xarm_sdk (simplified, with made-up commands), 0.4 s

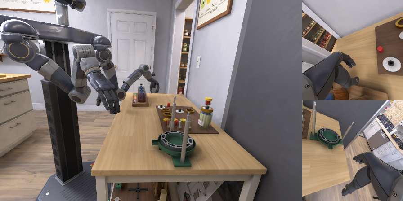R 475 -77 209, 0 0 -100, 100 0 0, 96, tips 15 -12 123, 21 106 124, 4 106 125, -13 107 122, -28 104 102. L 249 628 122, 0 0 -100, -33 -95 0, 38, tips 15 -20 125, 23 -73 126, 6 -74 126, -10 -40 66, -21 -39 60. Base. Camera 927 -436 406, -53 80 -28, 82 56 5
right.set_servo_cartesian([475.0, -77.0, 208.7, -179.9, 0.1, 90.0])
right.set_gripper_position(850)
right.move_thumb(14.9, -12.0, 123.1)
right.move_index(21.1, 105.6, 124.2)
right.move_middle(3.9, 106.3, 125.3)
right.move_ring(-12.5, 106.7, 121.6)
right.move_little(-28.2, 104.4, 102.2)
left.set_servo_cartesian([249.0, 627.5, 121.9, 179.9, 0.0, -19.1])
left.set_gripper_position(336)
left.move_thumb(14.6, -20.3, 124.8)
left.move_index(23.3, -72.9, 126.1)
left.move_middle(6.4, -73.6, 125.6)
left.move_ring(-9.7, -39.9, 66.1)
left.move_little(-21.0, -38.7, 59.8)
base.move(0.0, 0.0, 0.0)

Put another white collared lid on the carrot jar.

right.set_servo_cartesian([474.8, -77.0, 208.8, -179.8, 0.1, 90.0])
left.set_servo_cartesian([328.8, 591.9, 84.2, 179.8, 0.2, -24.2])
left.move_thumb(14.7, -20.3, 124.8)
left.move_index(23.3, -72.8, 126.1)
left.move_middle(6.4, -73.7, 125.6)
left.move_ring(-9.8, -39.9, 66.0)
left.move_little(-20.7, -38.6, 59.8)
base.move(-0.1, -0.1, 0.0)
